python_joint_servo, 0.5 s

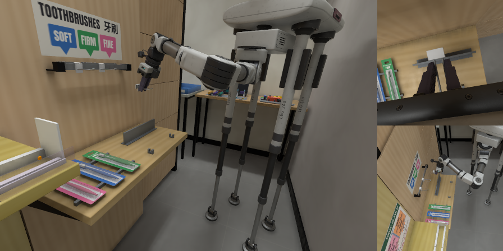R joints -23 88 74 120 -83 -85 -34, 614 -322 989, 19 -36 -91, -89 -46 0, 18. Torso joints 620. Base. Camera 1021 472 1120, -63 -70 -33, -75 65 7
arm.servo_j([-0.395, 1.539, 1.293, 2.094, -1.446, -1.483, -0.597])
arm.gripper.move(0.018)
torso.move(0.620)
base.move(0.000, 0.000, 0.000)

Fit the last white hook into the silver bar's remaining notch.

arm.servo_j([-0.361, 1.674, 1.128, 1.839, -1.631, -1.602, -0.419])
arm.gripper.move(0.015)
torso.move(0.618)
